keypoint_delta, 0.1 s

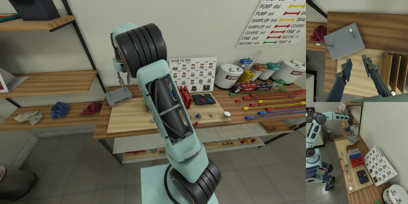R -197 431 595, -12 98 15, 89 4 45, 36. Base. Camera 639, 0 73 69, 100 0 0

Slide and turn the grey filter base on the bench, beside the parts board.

R489539537494498505490498511
